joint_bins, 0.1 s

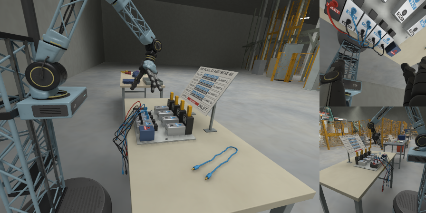R joints -2 20 16 113 -19 71 83, 532 68 1115, -29 -33 -90, 60 -79 9, 152, tips 0 -89 178, 30 123 158, 0 90 178, -30 125 157. Torso joints 552. Base. Camera 417 -839 1309, 24 92 -32, 97 -23 5

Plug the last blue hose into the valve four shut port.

130 128 128 128 128 127 122 255 128 129 128 128 128 128 128 126 128 128 128 128 128 128 128 128
